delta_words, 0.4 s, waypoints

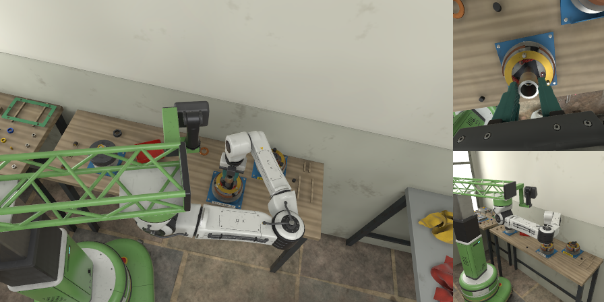R 131 1181 639, -1 100 0, 98 1 -19, 34. Base. Camera 1313, 8 84 54, 100 -10 0

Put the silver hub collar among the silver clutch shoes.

R down 11 tipaway 0 close 6 B500500500
